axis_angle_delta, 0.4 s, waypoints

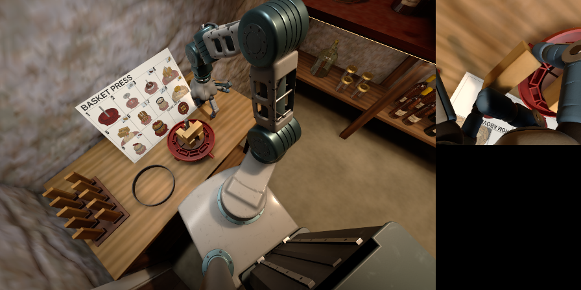R 467 -95 121, 0 0 -100, -14 99 0, 84, tips 0 -126 136, 53 0 158, 0 -23 98, -50 0 157. Base. Camera -5 129 738, 40 -25 -88, -52 -85 0

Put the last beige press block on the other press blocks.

position: 1.3 7.5 5.3; rotation: 0.01 0.02 -1.00 47.8; gripper: 8.4; thumb: 0.0 0.1 0.0; index: -0.9 0.0 -0.1; middle: 0.0 0.0 0.1; ring: 1.0 0.0 -0.2
base: 0.0 0.0 0.0
